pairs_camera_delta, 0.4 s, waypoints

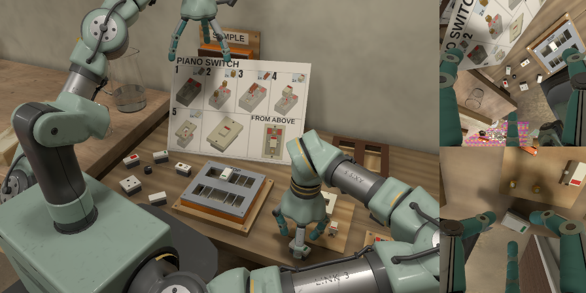R 176 206 817, 4 81 59, 73 38 -57, 56, tips 0 -36 146, 31 18 147, -31 18 147. L -47 -253 964, 4 80 59, 79 34 -51, 142, tips 0 82 147, 71 -41 147, -71 -41 147. Base. Camera 707, -4 -80 -59

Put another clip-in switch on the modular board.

R: position x=-1 y=-2 z=+2 grip=+1 thumb thumb_x=+0 thumb_y=-1 thumb_z=+1 index index_x=+0 index_y=+0 index_z=+0 middle middle_x=+0 middle_y=+0 middle_z=+0 | L: position x=+0 y=+0 z=+0 rotation rx=-0.1 ry=+0.0 rz=+0.0
